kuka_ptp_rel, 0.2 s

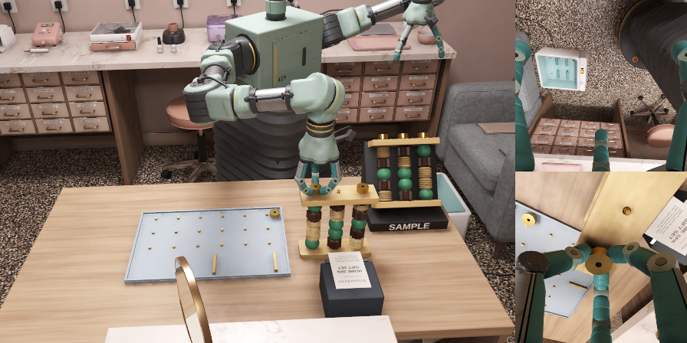R joints 97 46 -84 82 -132 127 -150, 552 -324 202, 0 0 -100, 78 -62 0, 20, tips 0 -20 145, 14 8 144, -16 9 145. L joints 120 58 -81 118 -115 145 -80, 351 286 339, 0 0 -100, 0 -100 0, 142, tips 0 82 147, 71 -41 147, -71 -41 147. Torso joints 323. Base. Camera 1208 -1007 859, -66 52 -54, 62 78 -2

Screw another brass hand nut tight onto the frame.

R: PTP_REL {A1 -1.07, A2 0.00, A3 1.84, A4 0.39, A5 -2.04, A6 1.45, A7 13.78}
R: GRIP(5.5)
